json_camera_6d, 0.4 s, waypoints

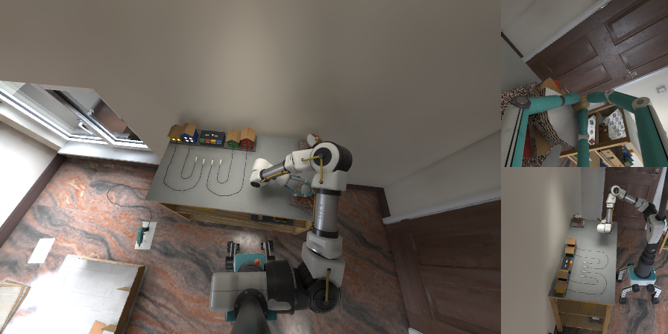R 317 118 857, 92 39 8, -16 54 -83, 14, tips 0 -14 198, 10 4 198, -13 5 199. Base. Camera 965, 0 -46 -89
{"arm": {"position": [0.317, 0.118, 0.857], "rotation": [0.367, -0.746, -0.556, -0.157, 0.539, -0.827], "gripper": 0.014, "thumb": [0.000, -0.014, 0.198], "index": [0.010, 0.004, 0.198], "middle": [-0.013, 0.005, 0.199]}, "base": [0.000, 0.000, 0.000]}

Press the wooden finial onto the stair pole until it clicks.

{"arm": {"position": [0.317, 0.117, 0.854], "rotation": [0.363, -0.745, -0.559, -0.159, 0.542, -0.825], "gripper": 0.000, "thumb": [0.000, -0.015, 0.198], "index": [0.011, 0.004, 0.198], "middle": [-0.013, 0.005, 0.199]}, "base": [0.000, 0.000, 0.000]}
